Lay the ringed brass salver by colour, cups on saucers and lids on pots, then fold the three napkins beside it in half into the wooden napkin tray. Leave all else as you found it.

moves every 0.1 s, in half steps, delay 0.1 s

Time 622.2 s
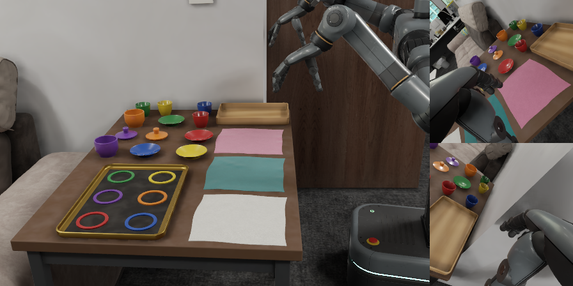C523 R558591686500600500404500529096t517487622i529606624m506607625r482607621e619560759 L553602584501600500596500472096t517513622i529394623m506393625r482393621e636612546

hold
R513500501
R530500501
R552500503
R572500502
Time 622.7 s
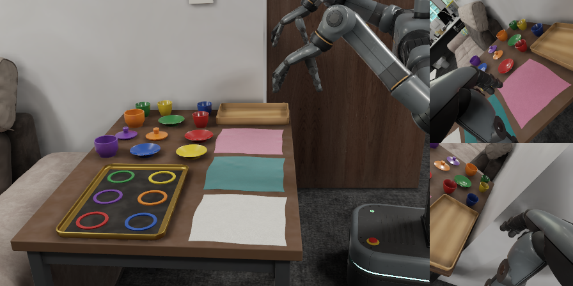C523 R565591687500600500404500528096t517487622i529606623m506607625r482607621e621560761 L552602584501600500596499472096t517513622i529394623m506393625r482393621e636612546

R583500501
R585500500e531472520
R578500502e532468518
R570500501e527476514
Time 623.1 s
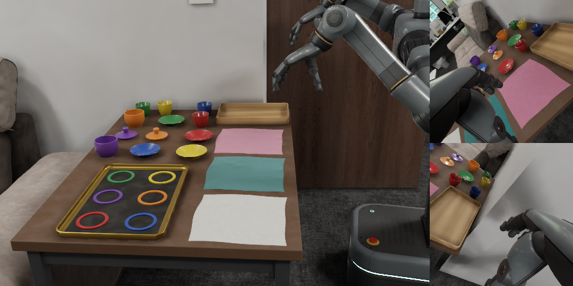C523 R580591687500600500404500529096t517487622i529606623m506607625r482607621e625557765 L553602584501600500596499472096t517513622i529394623m506393625r482393621e636612546

R555500502e524476509
R542500501e523474507
R526500499
R511500500
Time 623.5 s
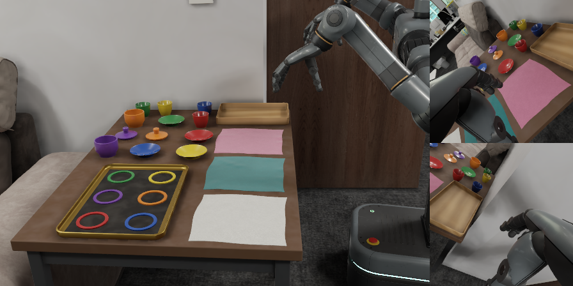C523 R592591687500600500404500529096t517487622i529606623m506607625r482607621e631551768 L553602584501600500596499472096t517513622i529394623m506393625r482393621e636612546

hold
hold
hold
B500500502
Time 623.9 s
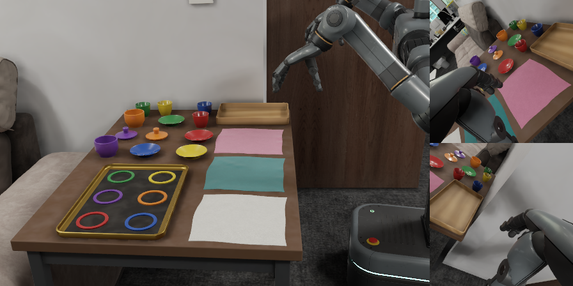C523 R592591687500600500404500529096t517487622i529606623m506607625r482607621e631551768 L553602584501600500596499472096t517513622i529394623m506393625r482393621e636612546

B500500508
B500500517
B500500527
L501500496 B500500535
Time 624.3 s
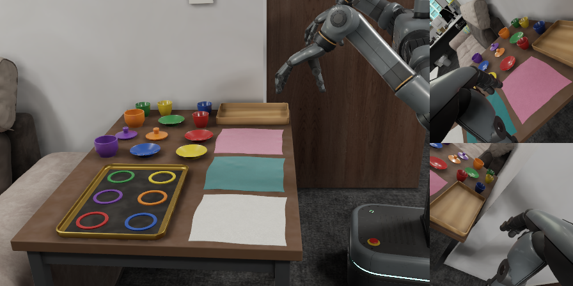C523 R591591684500600500403501526096t517487622i529606623m506607625r482607621e629551767 L555602580501600500597499475096t517513622i529394623m506393625r482393621e639612545

R501500498 B500500542
R501500498 B500500548
B500500554
B500500560
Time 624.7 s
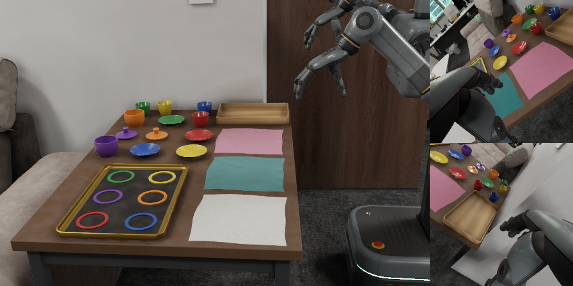C523 R589591672501600500401501512096t517487622i529606623m506607625r482607621e616551759 L567602564501600500599499489096t517513622i529394623m506393625r482393621e653612541

L503500499 B500500565
B500500571
R501500498 B500500575
B500500578
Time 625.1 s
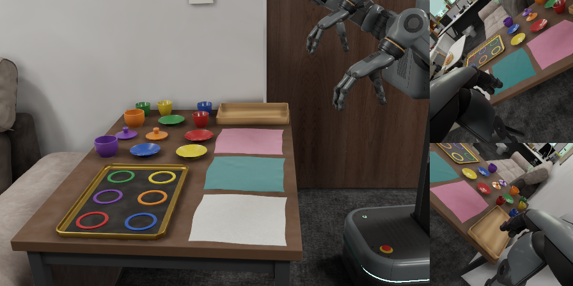C523 R589591653501600500400501492096t517487622i529606623m506607625r482607621e599551744 L590602542501600501600499509096t517513622i529394623m506393625r482393621e678612537

B500500581
B500500583
B500500583
B500500582
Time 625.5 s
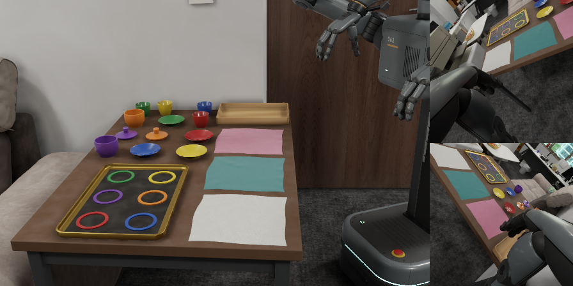C523 R594591630501600500405501468096t517487622i529606623m506607625r482607621e581551721 L622602523500600501594499533096t517513622i529394623m506393625r482393621e708612540

B500500581
B500500580
B500500577
B500500574
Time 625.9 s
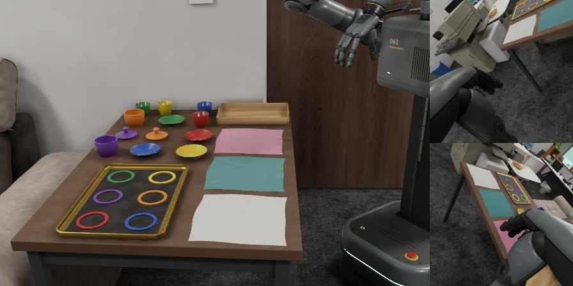C523 R605591609500600500416501446096t517487622i529606623m506607625r482607621e570551695 L657602513500600501584499555096t517513622i529394623m506393625r482393621e737612550

B500500569
B500500563
B500500558
B500500552
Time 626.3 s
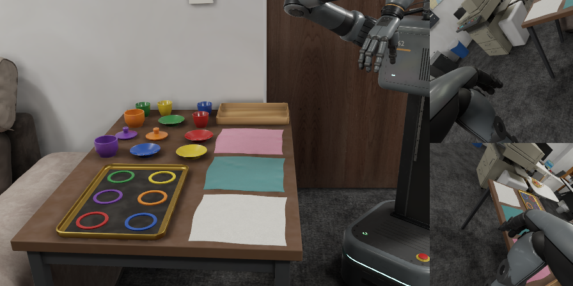C523 R617591595500600500429501430096t517487622i529606623m506607625r482607621e565551670 L688602510500600501571500571096t517513622i529394623m506393625r482393621e760612564

B500500545
L497498501 B500500538
R497500501 B500500530
B500500522
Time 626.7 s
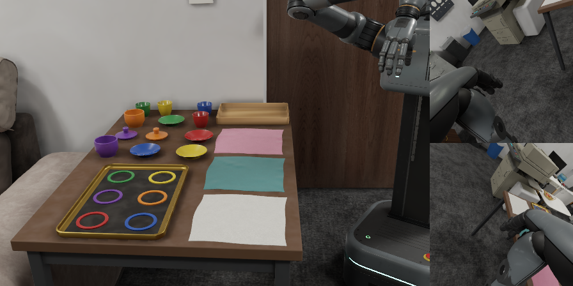C523 R627591586500600500439500421096t517487622i529606623m506607625r482607621e566551651 L710602513500600501560500580096t517513622i529394623m506393625r482393621e775612577

L498500499 B500500514
R499498502 L496500499
hold
hold
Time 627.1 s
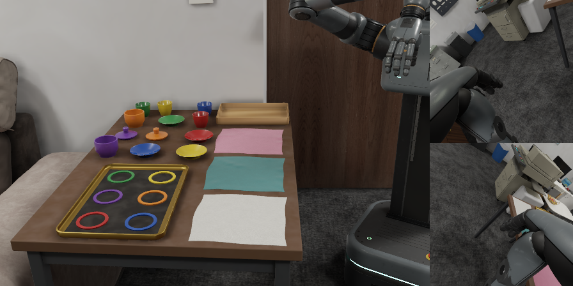C523 R629590585500600500441500419096t517487622i529606623m506607625r482607621e566551648 L713602513500600501558500582096t517513622i529394623m506393625r482393621e777612580

hold
hold
hold
R500498500 L500498500
R500490500e500490500 L500490500e500490500
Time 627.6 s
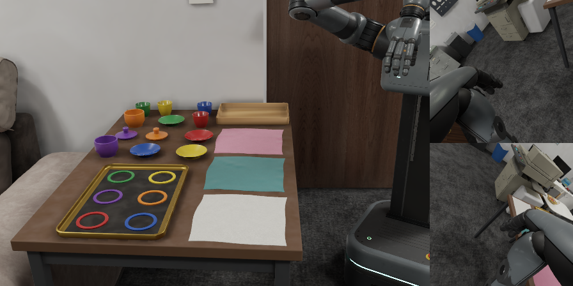C523 R629590585500600500441500419096t517487622i529606623m506607625r482607621e566551648 L713602513500600501558499582096t517513622i529394623m506393625r482393621e777612580

R500478500e500478500 L500478500e500478500
R499468502e500468500 L500468500e500468500
R499460502e500462500 L499460502e500462500
R500450500e502456501 L499450502e500454496
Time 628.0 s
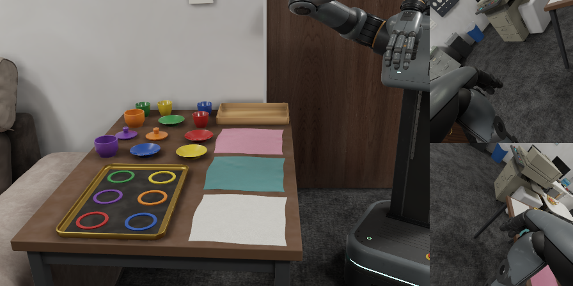C523 R629585585500600500441500419096t517487622i529606623m506607625r482607621e566546648 L713596513500600501558499582096t517513622i529394623m506393625r482393621e777608579

R500452500e502458501 L500450500e500456496
R500458500e500460500 L500456500e499458497
R500460500e500460500 L500460500e500460500
R500464500e500462500 L500464500e501462503
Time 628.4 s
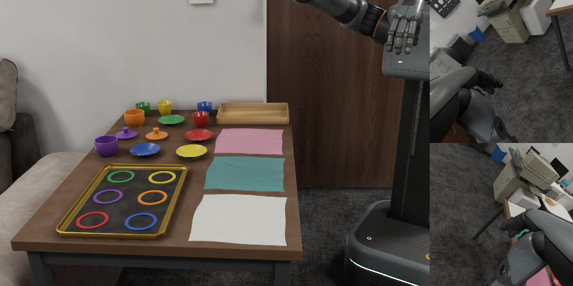C523 R629575585500600500441500419096t517487622i529606623m506607625r482607621e566537649 L713586513500600501558499582096t517513622i529394623m506393625r482393621e776598578

R500462500e500462500 L500462500e500462500
R500462500e500462500 L500462500e500462500
R500464500e500462500 L500464500e499464502
R499462502e500462500 L500462500e499462502
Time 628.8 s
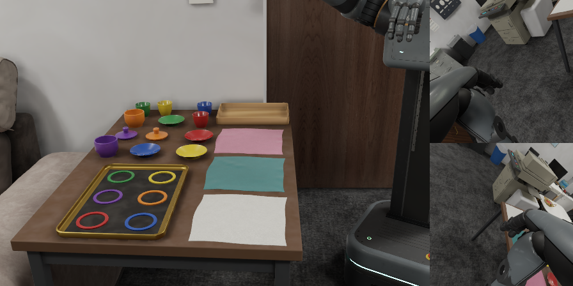C523 R629566585500600500441500419096t517487622i529606623m506607625r482607621e566528648 L713578513500600501558499582096t517513622i529394623m506393625r482393621e776589579

R499458502e500460500 L500458500e500460500
R500458500e500458500 L500458500e500458500
R500460500e500460500 L500460500e499460502
R500460500e500460500 L500460500e500460500
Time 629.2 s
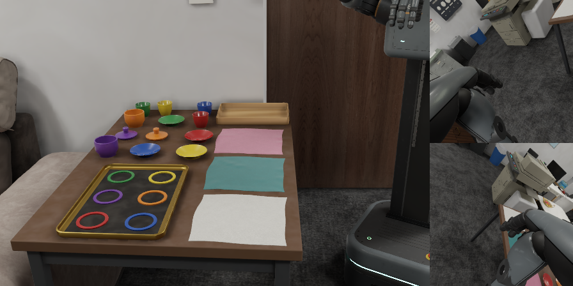C523 R629557585500600500441500419096t517487622i529606623m506607625r482607621e566520648 L713569513500600501558500582096t517513622i529394623m506393625r482393621e776581579

R500460500e500460500 L500460500e500460500
R500460500e500460500 L499458502e500460500
R500460500e500460500 L499460502e500460500
R500462500e500460500 L500464500e501462503
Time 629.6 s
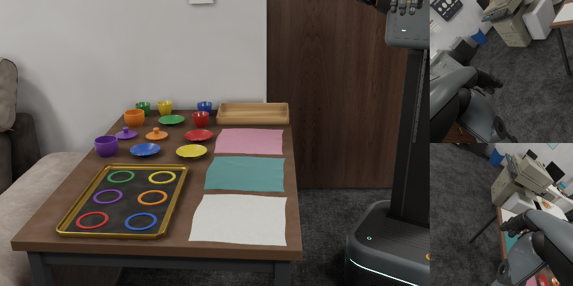C523 R629548585500600500441500419096t517487622i529606623m506607625r482607621e566511648 L713560513500600501558499582096t517513622i529394623m506393625r482393621e776572579

R499472502e498464499 L500472500e502466507
R499482502e498474499 L500482500e500476506
L500492500
hold
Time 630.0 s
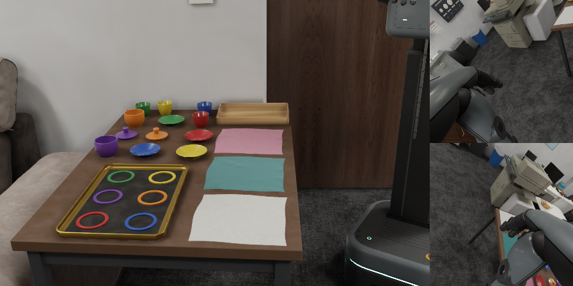C523 R629543585500600500441500419096t517487622i529606623m506607625r482607621e566503648 L713555513500600501558500582096t517513622i529394623m506393625r482393621e777565580

hold
hold
hold
hold
B506500500
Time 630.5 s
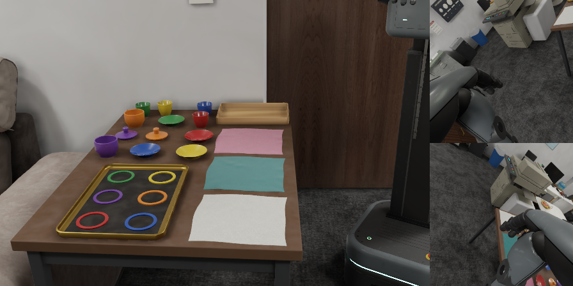C523 R629543585500600500441500419096t517487622i529606623m506607625r482607621e566503648 L713555513500600501558499582096t517513622i529394623m506393625r482393621e777565580

B515500500
R498502495 B525500500
B534500500
B542500500
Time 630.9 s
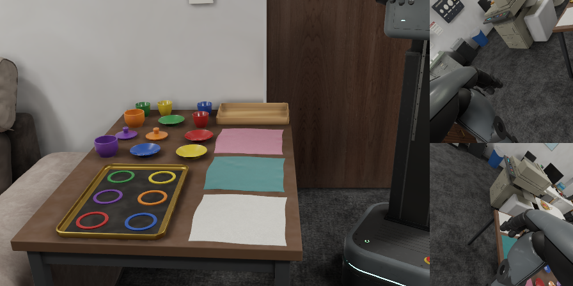C523 R625543579500600500441500419096t517487622i529606623m506607625r482607621e562503643 L709554508500600500558500582096t517513622i529394623m506393625r482393621e773565575

B550500500
B556500500
B561500500
B565500500
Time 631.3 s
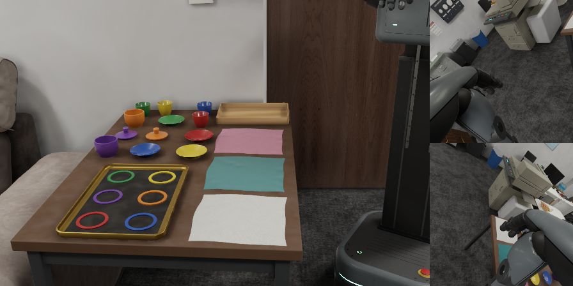C523 R612543560500600500441500419096t517487622i529606623m506607625r482607621e550503626 L695554489500600501558500582096t517513622i529394623m506393625r482393621e761565557

B568500500
B568500500
B567500499
B564500499
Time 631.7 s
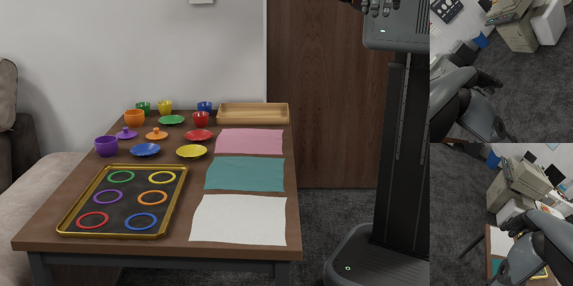C523 R594543535500600500441501419096t517487622i529606623m506607625r482607621e533503602 L678555464500600501558499582096t517513622i529394623m506393625r482393621e744565533

R501498503 B560500500
B556500500
B549500500
B542500500
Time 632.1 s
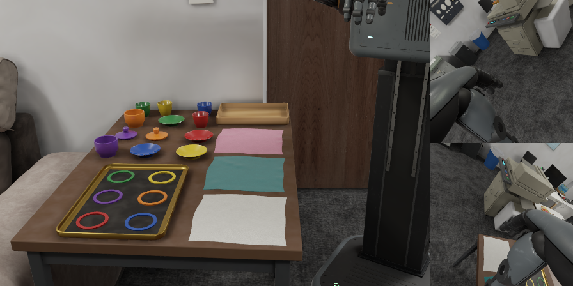C523 R579543514500600501441501419096t517487622i529606623m506607625r482607621e517503580 L662555443500600501558499581096t517513622i529394623m506393625r482393621e728564511

B533500500
B524500500
B514500500
B506500499
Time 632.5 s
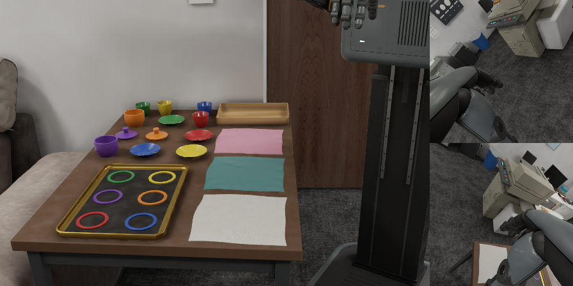C523 R571543503501600501441501419096t517487622i529606623m506607625r482607621e509503568 L654555432500600501558499581096t517513622i529394623m506393625r482393621e719564499

B505500494
B509500484
B516500472
L491502495 B522499460
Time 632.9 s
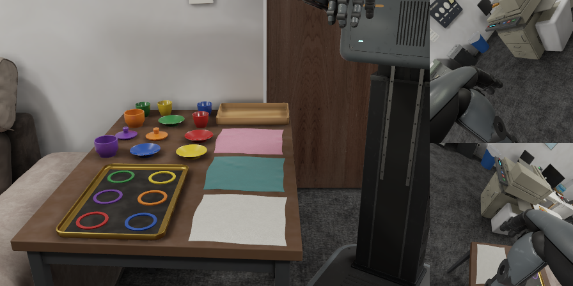C523 R568543503500600500439500421096t517487622i529606623m506607625r482607621e506503567 L650554429499600500560500580096t517513622i529394623m506393625r482393621e716565494

L489502494 B528499451
R494502500 B532498444
R497500503 B536498439
L499498504 B540497432
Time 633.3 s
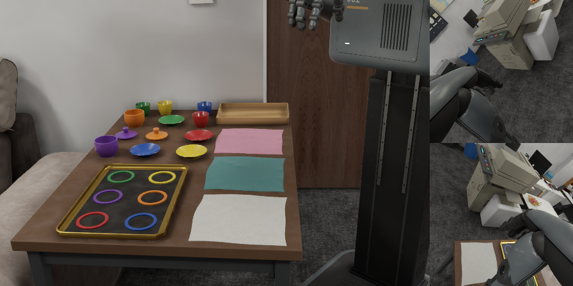C523 R548543503500600500427500431096t517487622i529606623m506607625r482607621e498503575 L616555417500600501572499569096t517513622i529394623m506393625r482393621e695564473

L497500501 B543497427
B545497424
L496500500 B547496423
R497500503 B546496422
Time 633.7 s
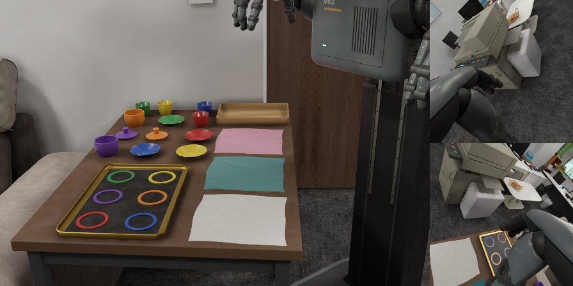C523 R519543508500600500414500449096t517487622i529606623m506607625r482607621e488503589 L567555408500600501586499551096t517513622i529394623m506393625r482393621e658564446

B545496424
B543497430
B541497434
B537497438
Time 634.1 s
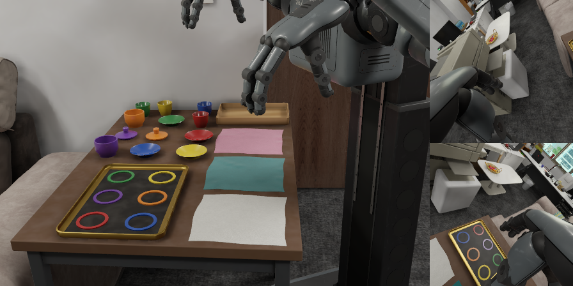C523 R492543520501600500404501471096t517487622i529606623m506607625r482607621e480503607 L515555412501600501595499530096t517513622i529394623m506393625r482393621e611564427

B533498444
R504498501 B529498453
L506498502 B523498462
B517499471
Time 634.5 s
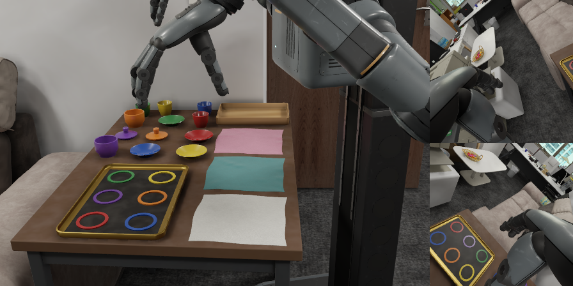C523 R474543532501600500401501487096t517487622i529606623m506607625r482607621e478503620 L479555422501600501599499514096t517513622i529394623m506393625r482393621e575564421

L507498498 B511499482
B505499492
R505498498
hold
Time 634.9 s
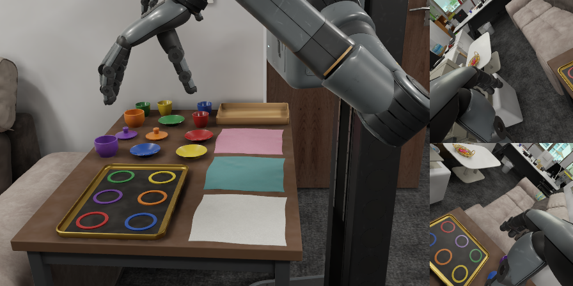C523 R470543535501600500400501491096t517487622i529606623m506607625r482607621e477503625 L470555425501600501600499510096t517513622i529394623m506393625r482393621e562564420

L503500499
L500500500
hold
hold
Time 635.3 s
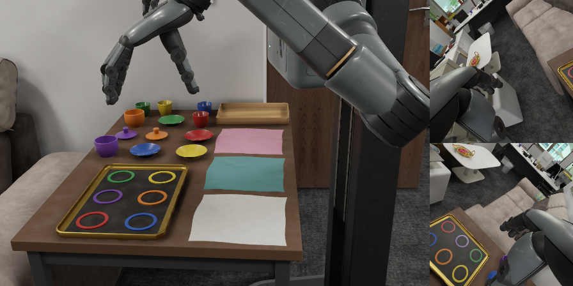C523 R470543535500600500400500492096t517487622i529606623m506607625r482607621e477503625 L471555425500600501600500510096t517513622i529394623m506393625r482393621e563565420

hold
hold
B500500500
R503504497497500497500
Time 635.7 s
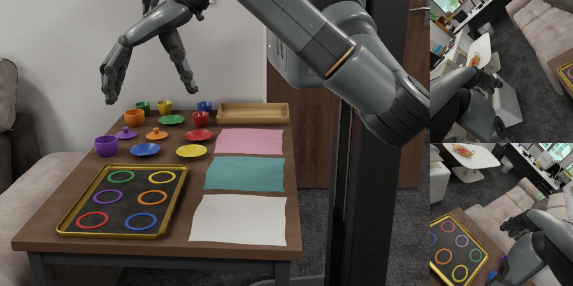C523 R470543535500600500400500492096t517487622i529606623m506607625r482607621e477503625 L471555425500600501600500509096t517513622i529394623m506393625r482393621e562565420

R508510490493500491500
R515514484489500485500
R524520477481500478500e495518507
R535524468475502471500e493524508
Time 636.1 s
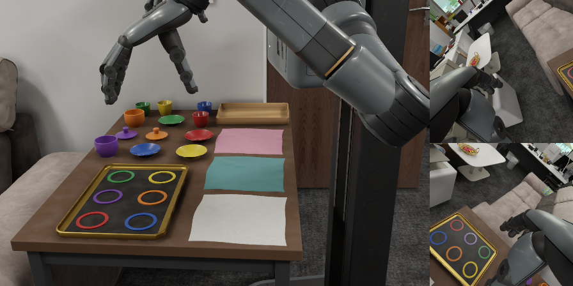C523 R473545533509599493401508491096t517487622i529606623m506607625r482607621e476505625 L470555425500600501600499509096t517513622i529394623m506393625r482393621e562565420

R544524463469504463500e490534509
R550518457465506452500e489542511
R555510450459510444500e489548513
R558496447456516436500e490554515
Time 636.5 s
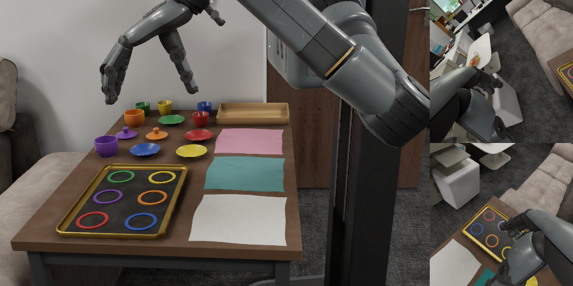C523 R484550523538587469407536490096t517487622i529606623m506607625r482607621e474512627 L471555425500600501600500509096t517513622i529394623m506393625r482393621e562565420

R558482447453522427500e492564516
R552464447452528418500e495566519
R536444450452534407500e499572521
R513428456451540398500e504580523
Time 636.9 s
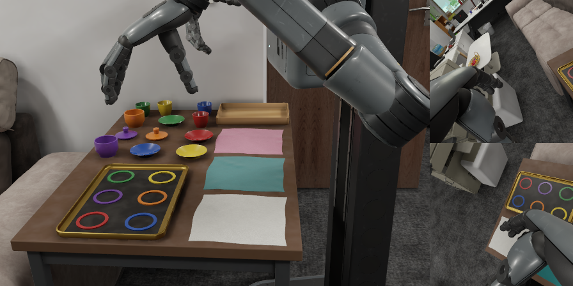C523 R497542510566539436439578485096t517487622i529606623m506607625r482607621e472524630 L471554425500600501600500509096t517513622i529394623m506393625r482393621e562565420

R481418465453546388500e510582525
R445414477456550379500e517582523
R405424492460552374500e522588526
R371446509462554368500e531588527
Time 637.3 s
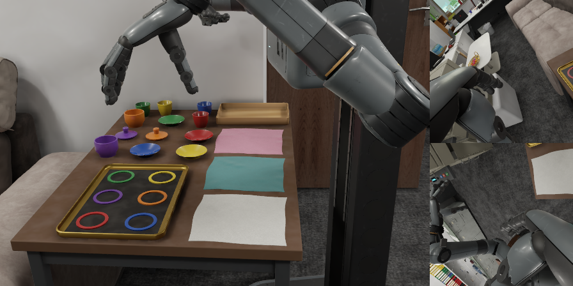C523 R489522502538465415508593465096t517487622i529606623m506607625r482607621e474541634 L471554425500600501600500509096t517513622i529394623m506393625r482393621e562565420

R339480529463558360500e539590527
R322522548466558359500e546586526
R312570568467558355500
R323620585467560355500
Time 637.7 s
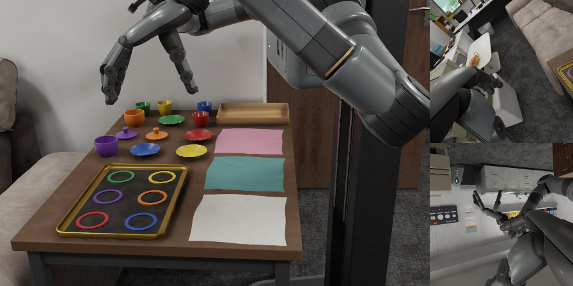C523 R451521510449450430560538430096t517487622i529606623m506607625r482607621e481559640 L471554425500600501600500509096t517513622i529394623m506393625r482393621e562565420

R347662598469562356500
R380692609471562363500e568568519
R416706616476564371500e569564515
R454698617480562383500e565556510
